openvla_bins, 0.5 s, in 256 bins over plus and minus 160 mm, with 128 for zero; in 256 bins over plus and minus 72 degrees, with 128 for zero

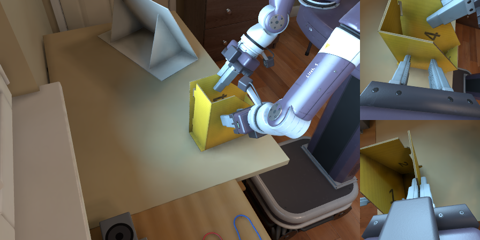R 107 -98 875, -58 71 40, -40 -68 62, 7. L 140 -7 815, -32 -2 95, 90 -32 30, 40. Base. Camera 729, 0 -68 -73

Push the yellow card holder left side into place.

128 129 127 129 128 129 1 127 127 131 128 128 128 110 128 128 128
